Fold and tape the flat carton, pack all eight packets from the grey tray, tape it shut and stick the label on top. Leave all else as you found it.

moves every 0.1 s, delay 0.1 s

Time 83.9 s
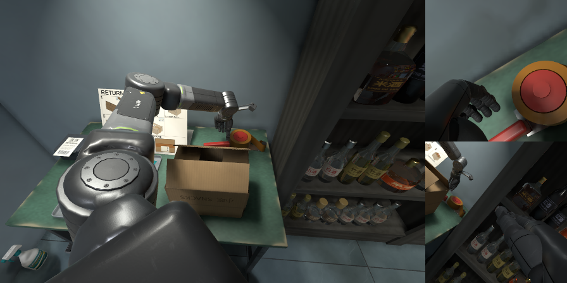C546 R612571232495594534484466593028t555604574i526641600m504653602r482645597l460622587e597588144 L516651408502598479508479403056t515488624i521417626m504417625r487417621l473411609e454565357 E552546

L501518500i500504500m500504500r500503500l500505500
L500518500t500497500i500502500m500502500r500502500l500504500
L501520499t500501500i500501500m500501500l500504500
L500522500t500489499i500507499m500504499l500503500
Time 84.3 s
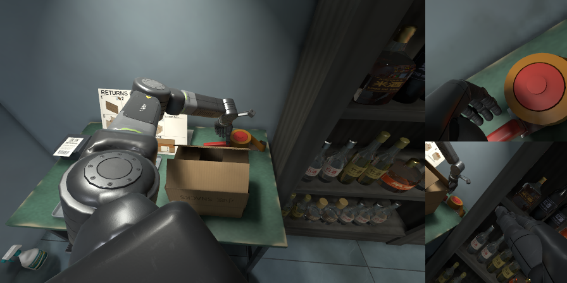C546 R612571232495594534484466593028t555604574i526641600m504653602r482645597l460622587e597588144 L516660408502598479508479403047t515485624i521423626m504422625r487423621l472419609e458570356 E552546

L500524500t500498500i500501500m500501500e512509500
L500525499t500490499i500505500m500503500
L500518500t500504500i500497500m500499500
Rl500501498 L499509499
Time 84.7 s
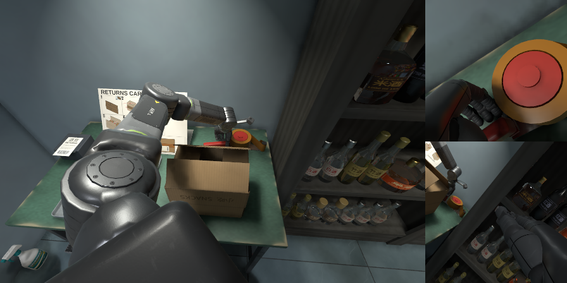C546 R612571232495594534484466593028t555604574i526641600m504653602r482645597l460622586e597588144 L516668408502598479508479403037t515478624i521427625m504425625r487423621l472421609e461572356 E552546

Rl500502497 L500501500m500499500
hold
Rl499502497
hold
Li501498501
hold
L499500500
hold
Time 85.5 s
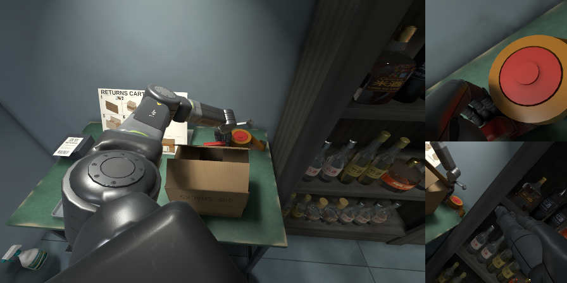C546 R612571232495594534484466593028t555604574i526641600m504653602r482645597l460621587e597588145 L516669409502598479508479402044t515483624i521425626m504424625r487423621l472421609e462574356 E552546

L500501500
Ri500500499
Li500497500
Ri500500499 Lt500497500i500503500m500503500r500503500l500503500
Ri501504495 Lt500495500i500505500m500505500r500505500l500505500
Lr500505500
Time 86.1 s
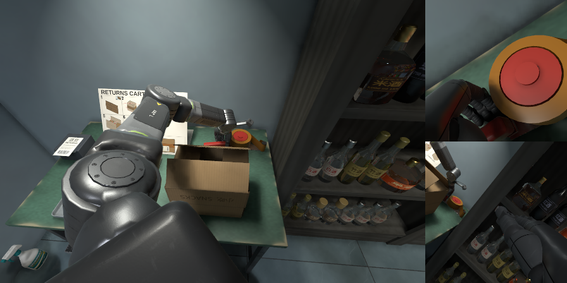C546 R612571232495594534484466593027t555604574i526638603m504653602r482645597l460621587e597588145 L516669409502598480508479402042t515482624i521426625m504425625r487424621l472422609e462574356 E552546

Lt500496500i500505500m500505500r500505500l500505500
Lt500497500i500505500m500505500r500505500l500505500
Lt500497500i500505500m500505500r500505500l500505500
Lt500497500i500505500m500505500r500505500l500505500
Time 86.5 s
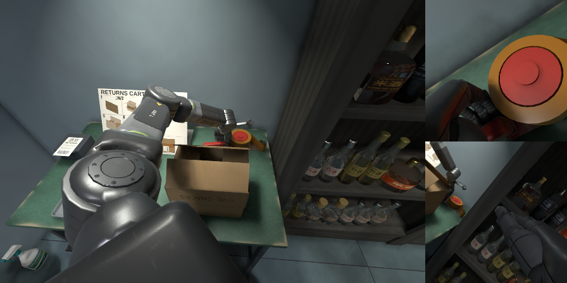C546 R612571232495594534484466593028t555604574i527640601m504653602r482645597l460621587e597588145 L516670409502598479508479403031t515478624i521432625m504431625r487430621l472428609e463574356 E552546

Lt499497500i500505500m500505500r500505500l500505500
Lt499496500i499500500m500505500r500505500l500505500
Lt500496500i500499500m500505500r500505500l500505500
Lt500496500m500502500r500505500l500505500
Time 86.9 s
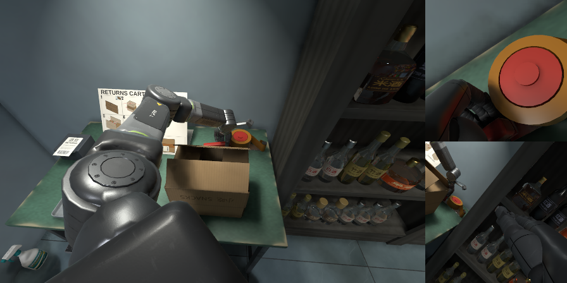C546 R612571232495594534484466593028t555604574i527640601m504653602r482645597l460622587e597588144 L516670409502598479508479403023t515474624i521436626m504437625r488436622l472434609e463574356 E552546

Lt500499500i500502500r500505500l500505500
Lt502483495i499511497m500505498r500502499
Lt504467486i499519493m500509495r501505498
Lt505458479i499522491m501512494r501506498
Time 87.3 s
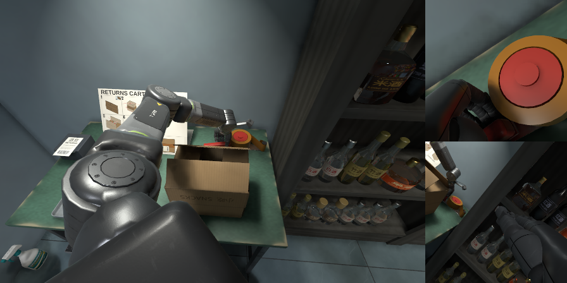C546 R612571232495594534484466593028t555604574i527640601m504653602r482645597l460622587e597588144 L516670409502598479508479403020t515472624i521438625m504438626r487440622l472440609e463574356 E552546

Ri500503496
L499499500500499500500t505459480i499522491m501513495r500506498l500501500
hold
Lr501507497
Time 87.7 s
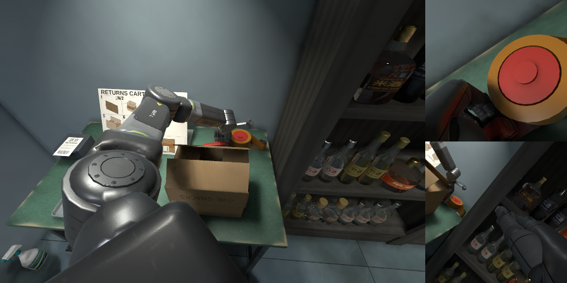C546 R612571232495594534484466593028t555604574i526640601m504653602r482645597l460622587e597588145 L516670409502598479508479403016t515470624i519438625m504439625r487440622l472441609e462574356 E552546

hold
hold
L500494501500501504500
L501488503501503508500
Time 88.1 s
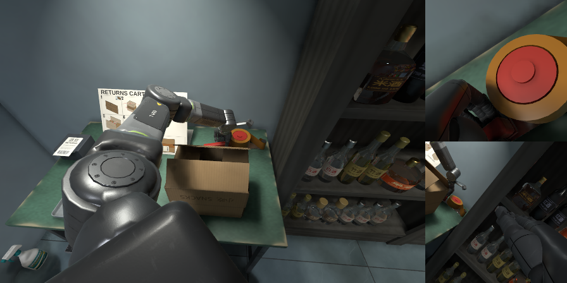C546 R612571232495594534484466593028t555604574i526640601m504653602r482645597l460622587e597588145 L516670409502598479508479402016t516470624i518438625m504439625r488441621l472442609e463574356 E552546

L502480506502506511500
L502476507503509513500t503461480i502524490r500505498
L502476508503512513500
L503478508503514512500t501463481i500526488m500514493
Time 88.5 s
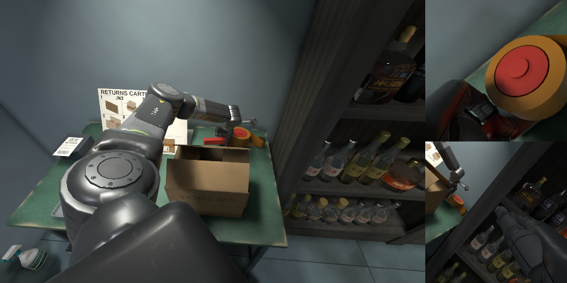C546 R612571232495594534484466593028t555604574i526641601m504653602r482645597l460622587e597588144 L515664411487597482503482402015t517468623i520436626m504438626r488441621l472442609e465572357 E552546

Rl500501498 L502480509504515511500i494525489m500514493l501502499
L501480509505515511500
L501481508505515511500
L502481507505516511500
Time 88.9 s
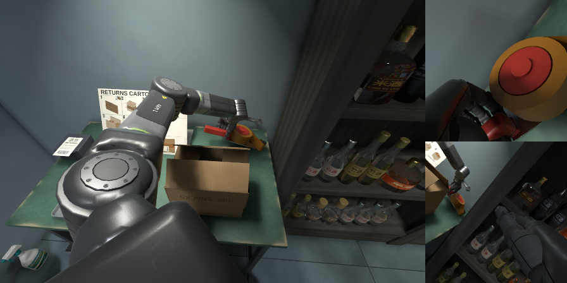C546 R612571232495594534484466593028t555604574i526641601m504653602r482645597l460621588e597588144 L516655415466594493483487402015t518470624i530439625m504440625r487440621l473441609e468568357 E552546

L502481506506515510500t500459480i489520491m501511495
L501481505507514510500e501489502
L500480505508512512500i492522490l501502500
L500479505509510513500t501461480m501513493r501506498
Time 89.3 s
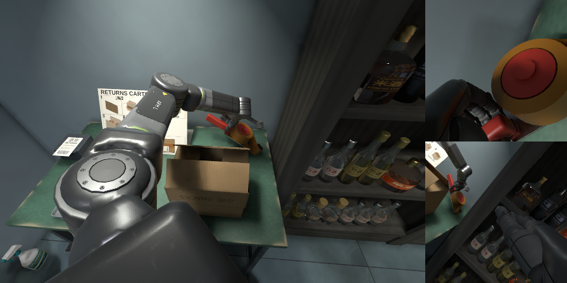C546 R612571232495594534484466593028t555604574i526641601m504653602r482645597l461621588e597588144 L516649418454588507467490406015t517469624i521438626m504439626r487440621l472441609e469566358 E552546

L502480503510510513500
L501480501510510513500
L501479500510509513500
L500479499510509513500
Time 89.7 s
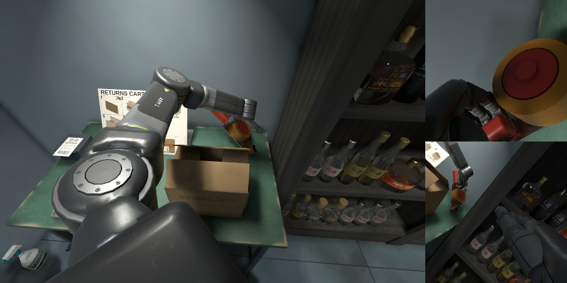C546 R612571232495594534484466593028t555604574i526641601m504653602r482645597l461621588e597588144 L516640421439574528454495411015t517470624i527440625m504440625r488440622l474441609e470562358 E552546

L501477498510510512500
L500474498510511511500
L499468498509513510500i492523489m501511495l500503499
L499463498508514509500e483483501
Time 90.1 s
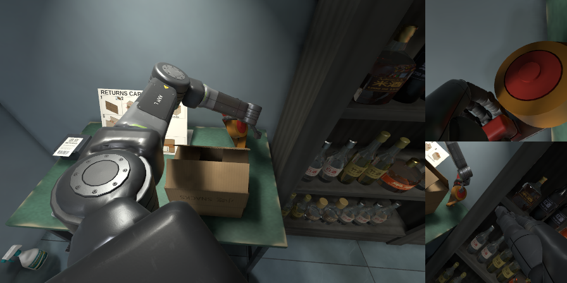C546 R612571232495594534484466593028t555604574i526641601m504653602r482645597l461621588e597588144 L516631421433560544443498418015t517470624i528440625m504440625r488440621l474441609e469560358 E552546

L499459498508514507500e479481500
L499458497508515507500
L498458497508516506500
L498458498508516506500
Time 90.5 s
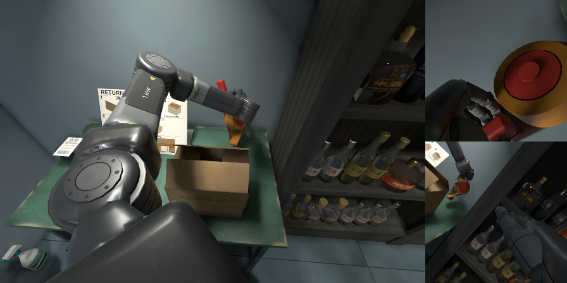C546 R612571232495594534484466593028t555604574i526641601m504653602r482645597l461621588e597588144 L516616422438545564428499431016t517470624i526440625m505440625r488440621l474441609e461554358 E552546

L499458498508516505500
L499458498509516504500
L499459498509516504500i493524488
L498460498509516503500
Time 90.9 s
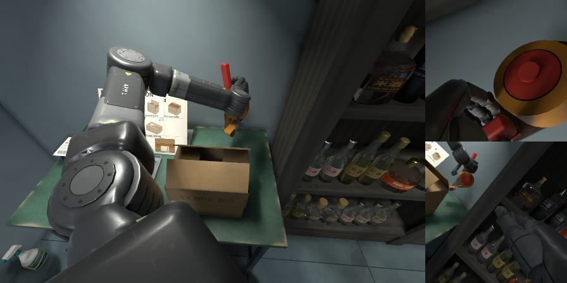C546 R612571232495594534484466593028t555604574i526641600m504653602r482645597l460621587e597588144 L516599422452532582414500449016t517470624i526440625m505440625r488440621l474441609e448550356 E552546

L499460498509516503500
L498460499509516503500
L499459499510517502500
L498460499510517502500
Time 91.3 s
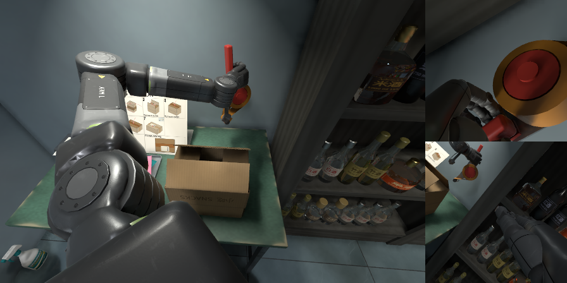C546 R612571232495594534484466593028t555604574i526641600m504653602r482645597l460621587e597588144 L516580422473517595404500473016t517470624i525440625m505440625r488441621l473441609e431551349 E552546

L498460499510517501500
L498462499509516501500
L499468499507513500500
L500476499506510500500
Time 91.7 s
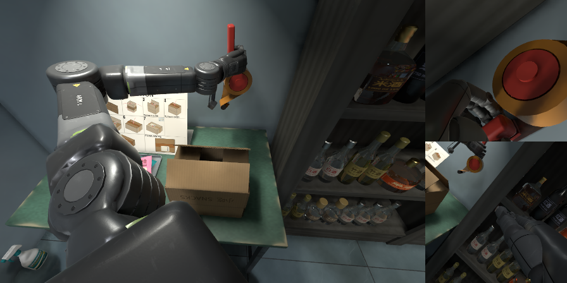C546 R612571232495594534484466593028t555604574i526641600m504653602r482645597l460622587e598588144 L516566422493505600400500493016t517470624i525440625m505440625r488441621l473441609e423553345 E552546

L501487499
Lr501507497l502502499
hold
hold
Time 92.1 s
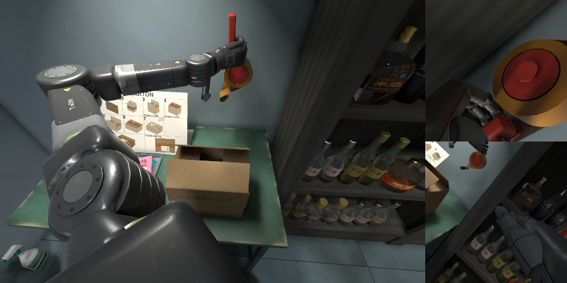C546 R612571232495594534484466593028t555604574i526641600m504653602r482645597l460622587e598588144 L517560422502500600400500502016t517470624i525440625m505440625r488441621l474441609e421554343 E552546

L500498499r501506498l500501500
hold
Rl500502497 B499500503
B496500511
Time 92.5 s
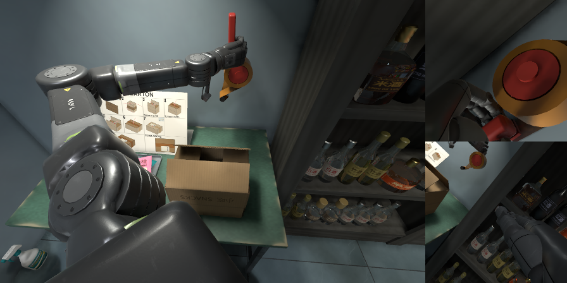C546 R612571232495594534484466593028t555604574i526641600m504653602r482645597l460622587e598588145 L517560422502500600400500502016t517470624i525440625m505440625r488441621l474441609e420554342 E552546

B492501523
B488502535
B484502547
B480501557
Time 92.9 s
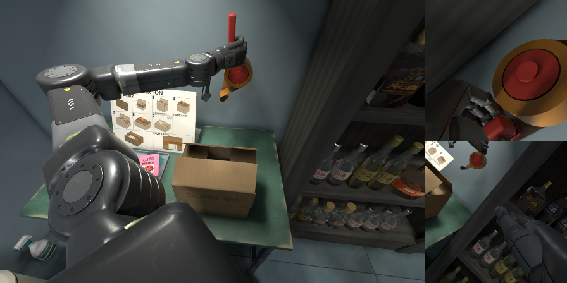C546 R612571232494594534484466593028t555604574i526641600m504653602r482645597l461622587e597588144 L516560422502500600400500502015t517470624i525440625m505440625r488441621l474441609e420554342 E552546

B477501566
Ri500500499 B475502572
B474502577
Ri500500499 B473502580
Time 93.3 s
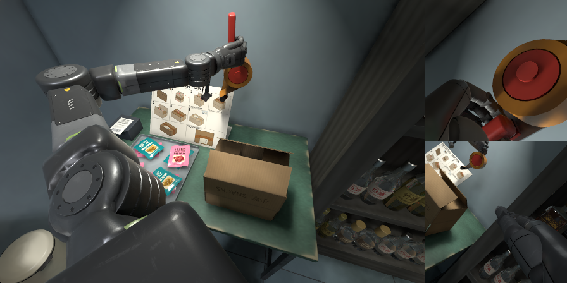C546 R612571232495594534484466593028t555604574i526641601m504653602r482645597l461622587e597588144 L516560422502500600400500502016t517470624i525440625m505440625r488441621l474441609e420554342 E552546

Ri501504495 B472501581
B472501582
B473501579
B475502573
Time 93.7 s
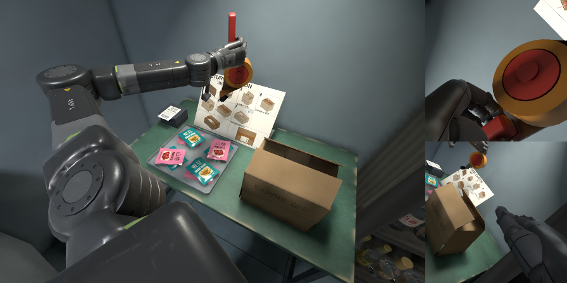C546 R612571232495594533484466593028t555604574i526640602m504653602r482645597l461622587e598588144 L517561422502500600400500502016t517470624i525440625m505440625r488441621l474441609e421554342 E552546

B477502565
Ri500503496 B481502557
B484501547
Ll502502499 B488501536
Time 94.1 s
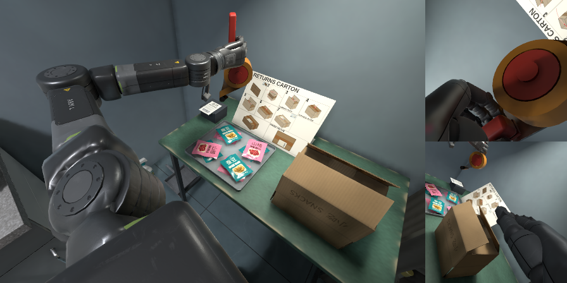C546 R612571232495594534484466593028t555604574i527640601m504653602r482645597l461622587e599588146 L517560422502500600400500502016t516470624i525440625m505440625r488441621l474441609e419554341 E552546

B492501524
B496501512
Ll500501499
hold
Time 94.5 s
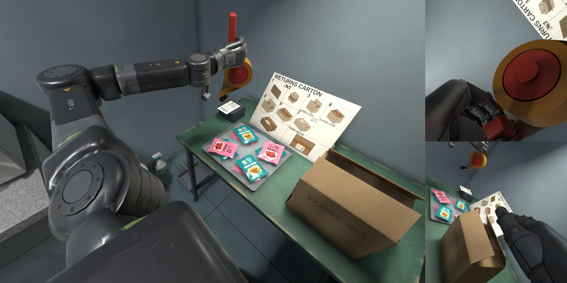C546 R612571232495594534484466593028t555604574i526640601m504653602r482645597l461622587e598588145 L517560422502500600400500502016t516470624i525440625m505440625r488441621l475441609e421554343 E552546

hold
Ll501500500
hold
hold
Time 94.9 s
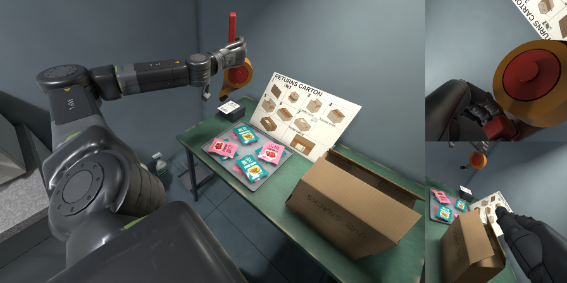C546 R612571232495594534484466593028t555604574i526640601m504653602r482645597l461622587e597588144 L517560422502500600400500502016t516470624i525440625m505440625r488441621l474440608e420554343 E552546

E495500
Ll499500500 E476499
E444498
E408496
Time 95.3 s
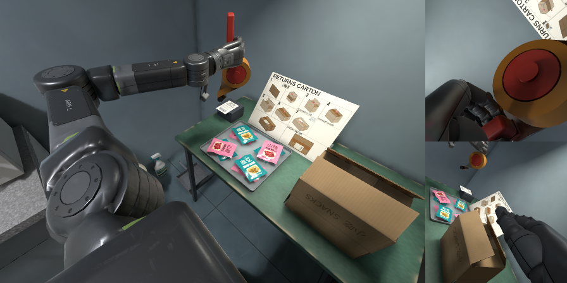C546 R612571234494594534482466592028t555604574i526640601m504653602r482645597l461622587e599588147 L512560422500500600400500500016t516470624i525440625m505440625r488440621l475440609e418554341 E551546

E380494
E366493
E369494
E387495
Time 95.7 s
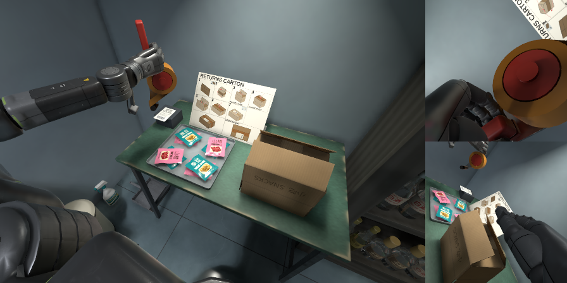C545 R600571280480594528445466576028t555604574i526640601m504653602r482645597l461622586e625588195 L431561410458500591409500458016t516470624i525440625m505440625r488440621l474439609e379555296 E526545

E421496
hold
Rl499501499
hold
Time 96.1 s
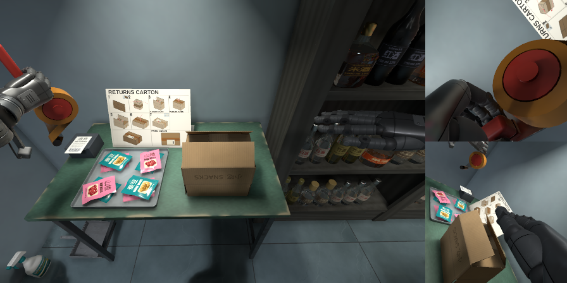C544 R573572315471594518420466549028t555604574i526640601m504653602r482645597l461622586e629589246 L367561369426500568432500426016t516470624i525440625m505440625r488440621l474439609e363555244 E503543

Rl499501498
Rl500502497
hold
Rl500502498
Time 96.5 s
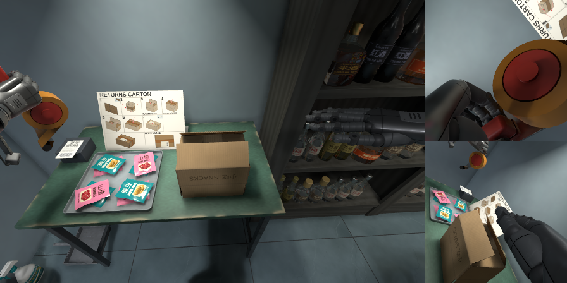C544 R571572316471594518419466547028t555604574i526641601m504653602r482645597l460622586e628589249 L364561366425500566434500425016t516470624i525440625m505440625r488440621l474439609e363555241 E502543

R498503503500501500500l500501499 L506498500501502499500
R492508509500502500500l500501498 L514498500502504496500
R484515518501504501500l499501498 L524497501503508493500
R476523527501506502500 L534496502504512490500
R472528531501507502500l500501499 L541496503505514488500
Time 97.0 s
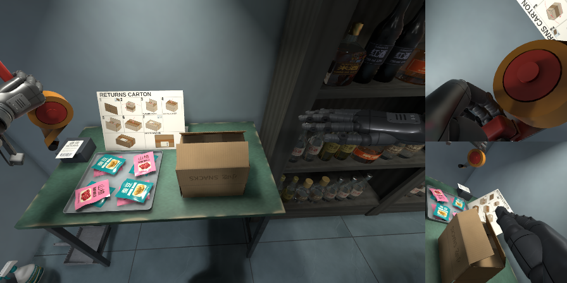C544 R567575320471594519420466550028t555604574i526641601m504653602r482645597l460622586e627590251 L369561366429502570430505429016t516470624i525440625m505440625r488440621l474439609e363555242 E502543

R470529533502508501500l500502498 L544497503506514487500
R470528533502508501500 L543497502506514487500
R469528533502508502500l499502498 L543497502506515487500
R470528533502508502500 L542497502506515487500
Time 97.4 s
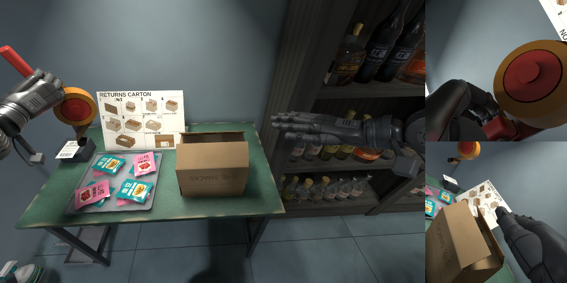C544 R555587333472593522426464557028t555604574i526641601m504653602r483645597l460624585e621596258 L386560368444507583420522444016t516470624i525440625m505440625r488440621l474439609e363555243 E502543

R470529533502508502500 L542497502505515487500
R470529533502508502500l500499501 L542496503505514487500t503459479i495523489m500511495r501508497l499501500
R469529532502508501500e466524517 L542496503506514486500
R470529532502509501500 L542497503506514486500
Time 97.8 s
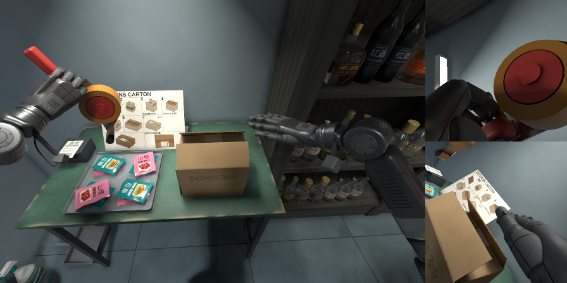C544 R541600349472592527435461565028t555604574i526641601m504653602r483645597l460624584e607607268 L406560370466508594416542466016t515471624i524440625m505440625r488440621l473439609e364553250 E502543

R470529532502509502500 L542497503506515487500t504459479r501507497l500502500e505496523
R472529531502508502500 L540499502506514487500e506496524
R474528529502507501500 L536502502506513486500e507497526
R478528524502506501500 L527509501505511486500
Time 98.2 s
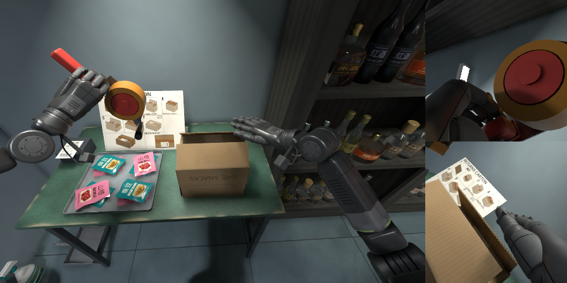C544 R529612362474591532443459571028t555604574i526641601m504653602r483645597l460623585e593614273 L423560371487505599421559487016t515471624i524441625m505440625r489439621l473439609e366552260 E502543

R484528517501505501500 L514515501504508486500r500506498l500503499
R490529510 L502523499502505485500
R496527504501502500500 L491529498502503484500
R499526500 L485533497501501484500
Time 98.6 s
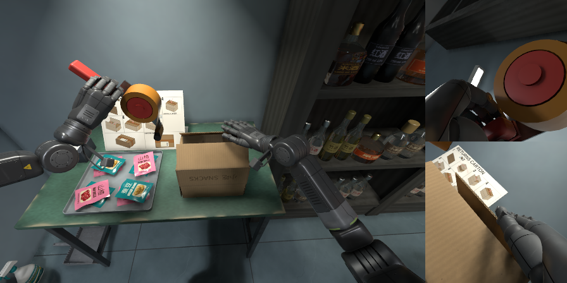C544 R523622368475591534447458574028t555604574i526641600m504653602r483645597l460623585e587617273 L428567372497501600431573497016t515471624i524441625m505440625r489439621l473439609e368554265 E502543

R501524497i500502497 L483534498501500485500
R501525496t503499500i500502497 L483532499501500486500t506458479i496521490r501507497e506510513
R502527496t503499501 L483531499500500487500
R501524497t503499501i500501497 L484528499500500487500
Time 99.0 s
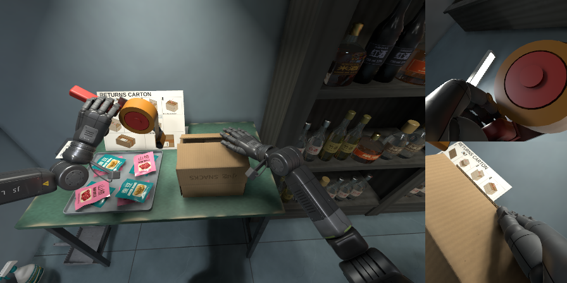C544 R522633369475590536448456573029t556604574i527643598m504653602r483645597l460623585e586621269 L420582372499500600449586500016t514472624i522442624m505440625r489439621l473439609e371560272 E502543

R501523496t500500501i500501497 L485527499500499488500i498519492m500510496r500506498
R501521496t499500501i500497502 L486525499501499489500
R501519495i501500498 L487524498501499489500i499518492r500505498
R502517496i501497501 L490520498500500490500t507458479i500517493r500506498l499502500
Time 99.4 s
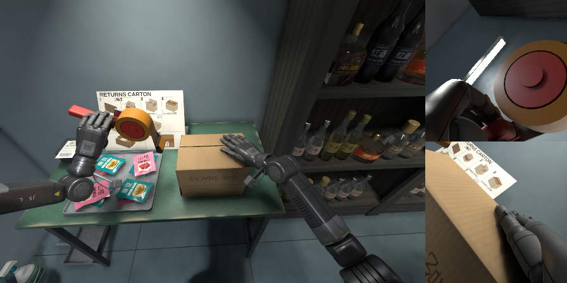C544 R522639368474590536448456574029t556604574i526644597m504653602r483645597l460623585e586622267 L415593371499500600462592500016t514472624i519441624m505440625r489439621l473439609e373565274 E502543

R502515496t500499502i501500497 L492515499500500493500
R502512497t502498502i501498499r500500499 L495508500500500495500
Ri502500498 Li501516493l500504499
R502509497t502498502i501499500m501498503r500499502l501499501
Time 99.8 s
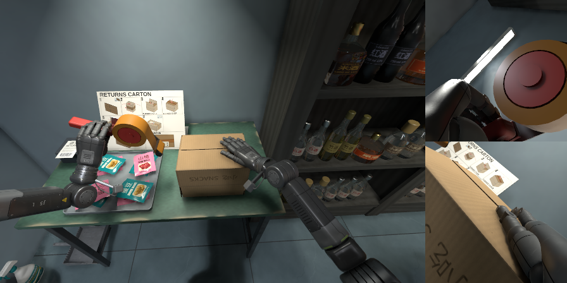C544 R522643367474589537449455573030t555605574i527645593m504655600r483646595l460624584e586623266 L411600371499499600472596501016t514472624i519441624m505440625r489439621l472439609e375569277 E502543

Ri501499501
Rm500497504r500497503
Rt502498502i500499503m500496504r499497503l500498502 L501499499
Ri500498503m500496505r499497503
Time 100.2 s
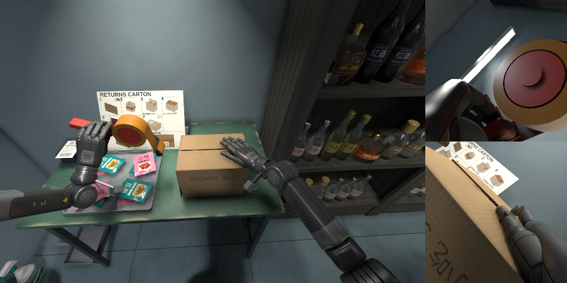C544 R522643367474589537449455573031t555604574i527645592m505656600r483647595l460624584e585623266 L411600371499499600472596500016t515472624i520441624m506440625r489439621l472440609e375569277 E502543

Ri500498503r499497503l500498502 L502501499500499498500
Ri500498503m500496505r500497504l500498502 L502505500499499497500
Ri500498503l500498503 L503511500499500496500e506505508
Ri500498504m500496504r500497504l500498503 L504517499499500494500
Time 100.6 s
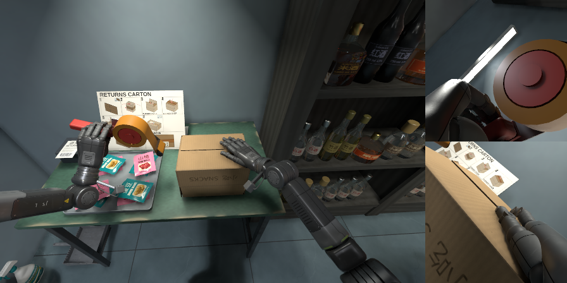C544 R522643367474589537449455573031t555604574i527644594m504655601r482646596l460623585e586623266 L411602371498500600473596500016t515472624i520441624m506440625r489439621l472440609e376570278 E502543

L505520499499499493500
Ri500498504r500498502l500499501 L505522499498499493500t507457478i500517493m499510496
L505522499498499494500
Ri499498503m500496503 L505522499499499494500
